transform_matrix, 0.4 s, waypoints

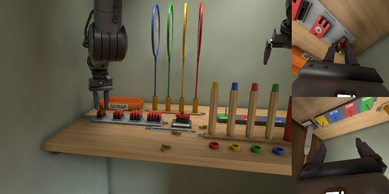R 460 -256 268, 57 -8 -82, 16 99 2, 94. L 439 443 60, 1 0 -100, -53 85 0, 32. Base. Camera -450 80 318, 96 18 -22, 19 -98 1
right matrix: -0.807 0.160 0.569 0.460 0.141 0.987 -0.078 -0.256 -0.574 0.018 -0.819 0.268; gripper: 0.094
left matrix: -0.848 -0.530 0.006 0.439 -0.530 0.848 0.003 0.443 -0.007 -0.001 -1.000 0.060; gripper: 0.032
base: 0.000 0.000 0.000

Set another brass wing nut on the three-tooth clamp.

left matrix: -0.847 -0.532 0.007 0.438 -0.532 0.847 0.003 0.440 -0.007 -0.001 -1.000 0.067
